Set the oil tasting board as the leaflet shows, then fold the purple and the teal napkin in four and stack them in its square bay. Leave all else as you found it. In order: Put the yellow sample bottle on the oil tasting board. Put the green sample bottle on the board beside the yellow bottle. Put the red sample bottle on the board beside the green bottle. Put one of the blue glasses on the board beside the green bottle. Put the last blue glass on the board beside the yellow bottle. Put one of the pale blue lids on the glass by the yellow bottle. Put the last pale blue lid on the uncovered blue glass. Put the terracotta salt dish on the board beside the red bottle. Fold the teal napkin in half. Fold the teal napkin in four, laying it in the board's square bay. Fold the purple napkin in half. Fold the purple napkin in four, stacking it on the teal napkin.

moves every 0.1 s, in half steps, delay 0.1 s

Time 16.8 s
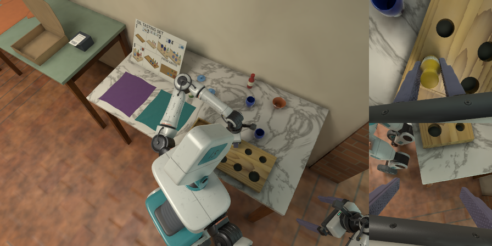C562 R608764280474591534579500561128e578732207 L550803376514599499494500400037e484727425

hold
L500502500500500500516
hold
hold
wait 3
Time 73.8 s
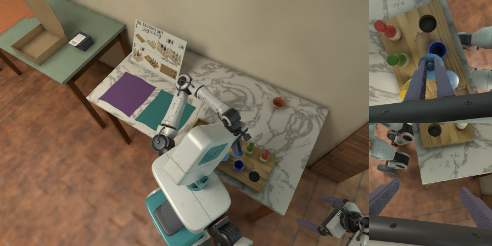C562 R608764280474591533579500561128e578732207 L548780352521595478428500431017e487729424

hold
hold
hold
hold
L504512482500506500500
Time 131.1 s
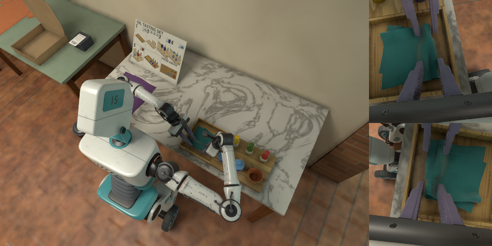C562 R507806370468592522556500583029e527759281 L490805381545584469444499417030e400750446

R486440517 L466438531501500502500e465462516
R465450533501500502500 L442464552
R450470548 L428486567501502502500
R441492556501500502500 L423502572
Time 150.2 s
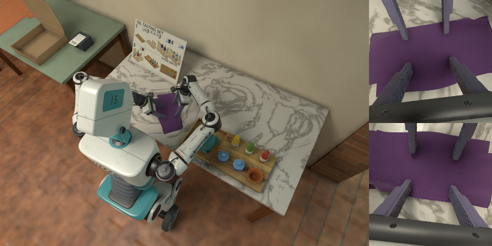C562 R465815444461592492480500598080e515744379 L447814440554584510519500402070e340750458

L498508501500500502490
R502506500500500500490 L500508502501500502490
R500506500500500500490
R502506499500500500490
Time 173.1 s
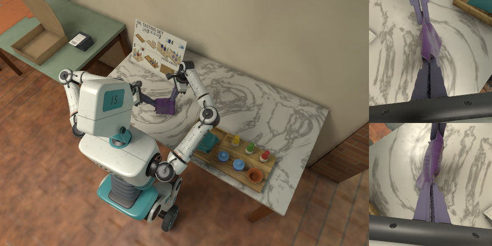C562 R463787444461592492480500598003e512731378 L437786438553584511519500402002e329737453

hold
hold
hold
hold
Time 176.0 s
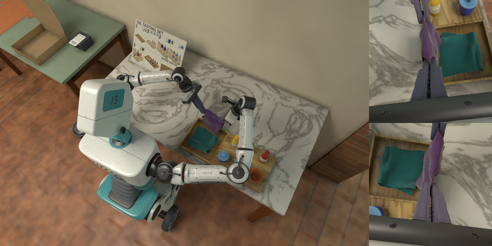C562 R531781399468592522557500583003e537739314 L508780414545584469444500417002e405739440

R477546466 L474546469
R474542463 L472544464
R472540460 L472544464
R472540460 L472544462
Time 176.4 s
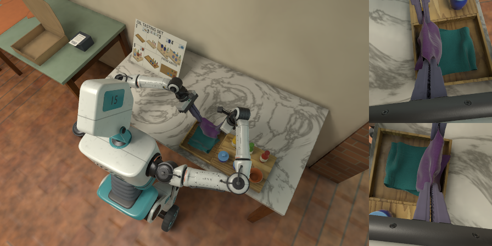C562 R525791391468592522557500582003e536744305 L503790406545584469444500417002e401743445

R473542459 L472542462
R473540459 L472540462
R471536458 L470538462
R471532458 L469534460
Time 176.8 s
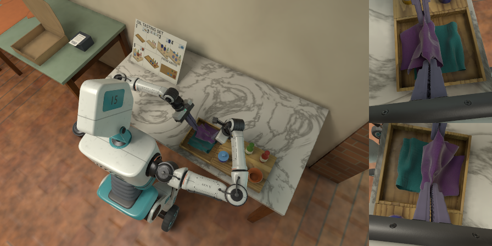C562 R519799382468592522557500582003e534750295 L497799397545584469444500417002e398745447

R472522460 L470526462
R477514466 L475518467
R486508480 L484510482
R496504493
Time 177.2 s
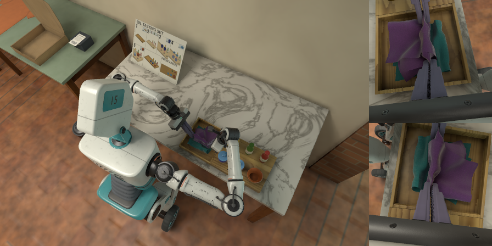C562 R514804374468592522557500582003e530755286 L491804389545584469444500417002e396746448

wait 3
R500500500
R500500500500498500526 L500502502500500500528
hold
hold
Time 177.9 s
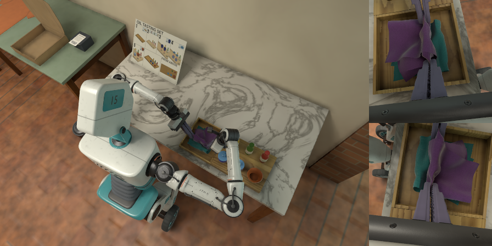C562 R513804373468592522556500583003e529755285 L491804389545584469444500417002e396746448

hold
L500500500
hold
R495500495 L497500495
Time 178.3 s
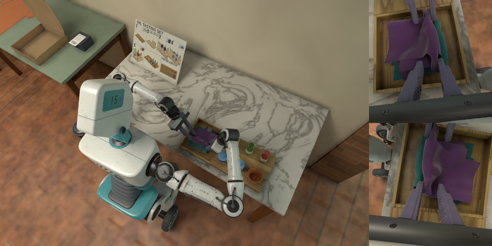C562 R514804373468592522556500583029e529755285 L491804389545584469444500417030e396746448

R487500485e491512487 L490500483
R483504475e486520480 L483506475e498490500
R483516475e483520475 L483518475e500492498
R486524480e485514478 L486524480
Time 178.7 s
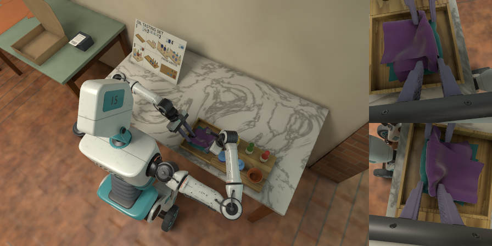C562 R511805370468592522556500583029e527758282 L488804386545584469444500417030e396745448

R493522488e490512489 L491522487
R497502495e497504495 L497504495
R499474498 L499476498
R499448498 L500446500
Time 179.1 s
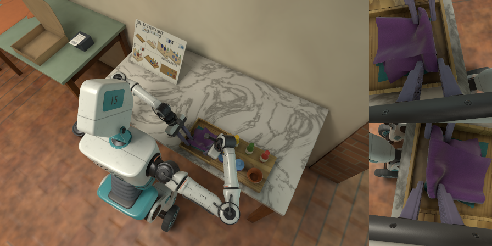C562 R509808367468592522556500583029e525760279 L486808383545584469444500417030e396745448

R500430502 L500428500
R500428502 L500428500
R500442500 L500442500
R500462500 L500462500
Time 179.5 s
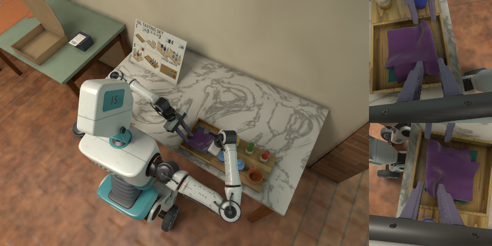C562 R509794367468592522556500583029e527758282 L486794383545584469444500417030e395739447

R500484500 L500484500
R500496500 L500496500
hold
hold
R502488499500500500530 L487488509500500500530
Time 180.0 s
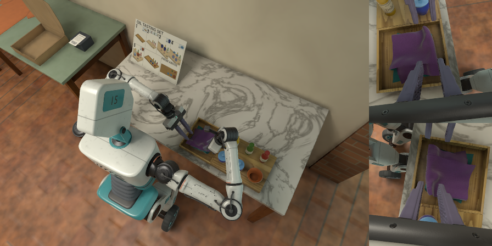C562 R509789367468592522556500583029e528756283 L486789383545584469444500417030e395736447

R505474497 L473474518
R505460495 L459458527
R507448496 L450448535
R510440494 L443442540
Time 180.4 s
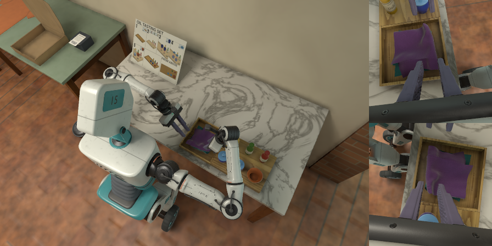C562 R510784367468592522556500583036e529755285 L481783386545584469444500417033e389734450

R510438494 L441442539
R510442494 L444444536
R508450494 L448448535
R505462495 L460460528
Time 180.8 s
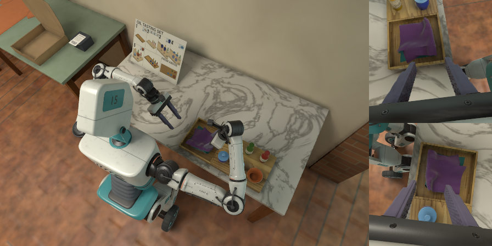C562 R512770365468592522556500583059e531751289 L468770395545584470444500417060e375731454

R505476497 L473474518
R504488499 L487488509
L497496503
hold
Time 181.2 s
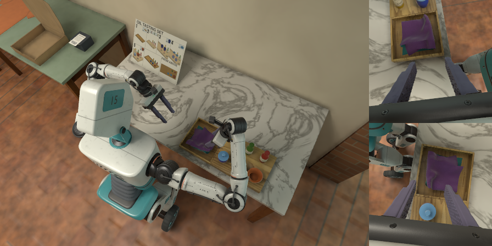C562 R513764364468592522556500583059e532749291 L462764400545584469444500417060e369730455

hold
hold
hold
hold
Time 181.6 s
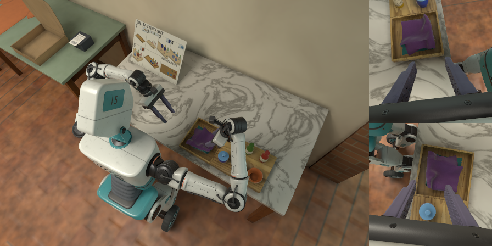C562 R513764365468592522556500583059e532749291 L462764400545584469444500417060e369730455

hold
hold
hold
hold
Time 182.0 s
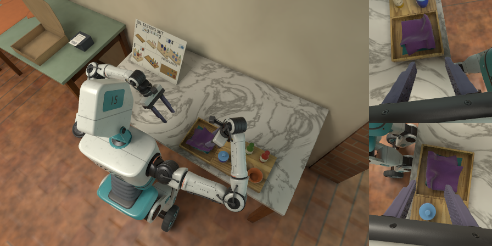C562 R513764365468592522556500583059e532749291 L462764400545584469444500417060e369730455

done
